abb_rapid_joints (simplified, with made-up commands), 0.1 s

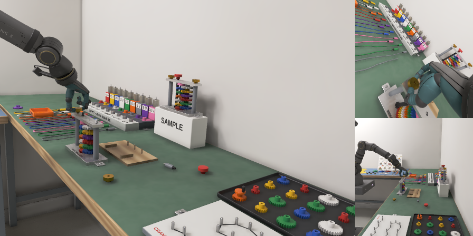R joints 1 21 -8 98 36 33 -50, 566 -11 121, -1 2 -100, 95 30 0, 11, tips 13 23 90, 15 55 91, 5 38 53. Torso joints 521. Base. Camera 219 -946 333, 61 76 -22, 79 -61 7
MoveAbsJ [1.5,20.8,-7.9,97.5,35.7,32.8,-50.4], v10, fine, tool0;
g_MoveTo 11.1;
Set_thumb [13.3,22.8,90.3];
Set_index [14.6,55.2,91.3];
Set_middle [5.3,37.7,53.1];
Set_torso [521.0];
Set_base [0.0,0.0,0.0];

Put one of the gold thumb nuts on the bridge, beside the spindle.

MoveAbsJ [-23.4,19.6,-28.8,102.0,12.8,24.1,-1.5], v1000, fine, tool0;
g_MoveTo 0.0;
Set_thumb [13.6,26.4,88.4];
Set_index [15.6,47.9,88.9];
Set_middle [5.3,37.7,53.0];
